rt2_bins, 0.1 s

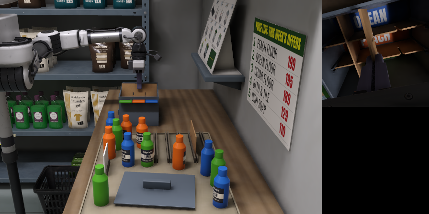R 616 409 149, 0 0 -100, 0 -100 0, 2. Base. Camera 668 -1062 587, 3 94 -34, 100 -3 1

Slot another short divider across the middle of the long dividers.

0 128 128 120 128 128 128 255 128 128 128
